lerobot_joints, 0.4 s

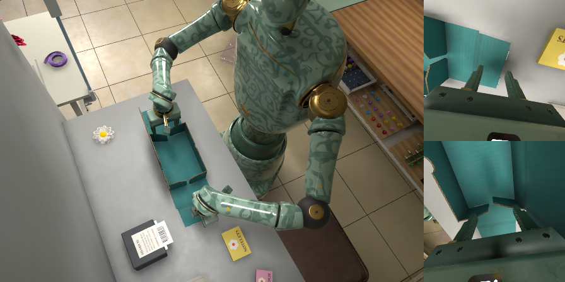R joints 64 19 -60 100 112 -141 37, 469 -78 79, 1 0 -100, 99 -11 1, 77. L joints 78 51 -81 95 110 -96 -115, 503 265 46, -2 -11 -99, 13 99 -11, 48. Torso joints 290. Base. Camera 688 478 1117, -30 -36 -88, -85 51 8
{"right_j1.pos": 63.6, "right_j2.pos": 19.4, "right_j3.pos": -59.7, "right_j4.pos": 100.3, "right_j5.pos": 112.0, "right_j6.pos": -140.8, "right_j7.pos": 36.7, "right_grip.pos": 70, "left_j1.pos": 78.0, "left_j2.pos": 51.0, "left_j3.pos": -81.3, "left_j4.pos": 95.4, "left_j5.pos": 110.2, "left_j6.pos": -95.6, "left_j7.pos": -115.2, "left_grip.pos": 44, "t1.pos": 290.2, "forward.pos": 0.0, "left.pos": 0.0, "turn_left.pos": 0.0}

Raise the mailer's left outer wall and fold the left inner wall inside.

{"right_j1.pos": 62.1, "right_j2.pos": 19.1, "right_j3.pos": -59.5, "right_j4.pos": 100.1, "right_j5.pos": 110.4, "right_j6.pos": -140.4, "right_j7.pos": 35.6, "right_grip.pos": 71, "left_j1.pos": 77.4, "left_j2.pos": 50.7, "left_j3.pos": -81.3, "left_j4.pos": 94.8, "left_j5.pos": 109.2, "left_j6.pos": -94.7, "left_j7.pos": -115.9, "left_grip.pos": 44, "t1.pos": 289.6, "forward.pos": 0.2, "left.pos": 0.0, "turn_left.pos": 0.0}
